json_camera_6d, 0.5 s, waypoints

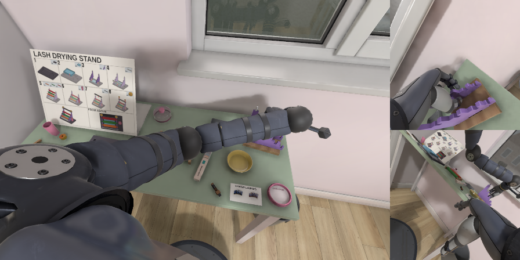R 139 423 456, -10 33 94, -28 -91 30, 96, tips 15 -13 123, 24 106 124, 6 106 125, -10 40 66, -21 40 59. L 290 -3 708, -18 51 84, -34 77 -54, 19, tips 15 -30 124, 24 -64 125, 6 -64 125, -10 -40 66, -22 -39 60. Base. Head 33 51. Camera 611, 0 -62 -78
{"right": {"position": [0.139, 0.423, 0.456], "rotation": [-0.956, 0.228, -0.186, -0.276, -0.915, 0.296], "gripper": 0.096, "thumb": [0.015, -0.013, 0.123], "index": [0.024, 0.106, 0.124], "middle": [0.006, 0.106, 0.125], "ring": [-0.010, 0.040, 0.066], "little": [-0.021, 0.040, 0.059]}, "left": {"position": [0.290, -0.003, 0.708], "rotation": [0.923, 0.384, -0.038, -0.341, 0.767, -0.544], "gripper": 0.019, "thumb": [0.015, -0.030, 0.124], "index": [0.024, -0.064, 0.125], "middle": [0.006, -0.064, 0.125], "ring": [-0.010, -0.040, 0.066], "little": [-0.022, -0.039, 0.060]}, "base": [0.000, 0.000, 0.000], "head": [0.575, 0.898]}

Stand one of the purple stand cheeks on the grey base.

{"right": {"position": [0.139, 0.423, 0.455], "rotation": [-0.956, 0.228, -0.186, -0.276, -0.915, 0.296], "gripper": 0.096, "thumb": [0.015, -0.012, 0.123], "index": [0.024, 0.106, 0.124], "middle": [0.006, 0.106, 0.125], "ring": [-0.010, 0.041, 0.065], "little": [-0.021, 0.040, 0.059]}, "left": {"position": [0.291, -0.003, 0.708], "rotation": [0.923, 0.383, -0.039, -0.342, 0.767, -0.544], "gripper": 0.002, "thumb": [0.015, -0.036, 0.124], "index": [0.024, -0.054, 0.125], "middle": [0.006, -0.052, 0.126], "ring": [-0.010, -0.040, 0.066], "little": [-0.021, -0.039, 0.060]}, "base": [0.000, 0.000, 0.000], "head": [0.572, 0.899]}
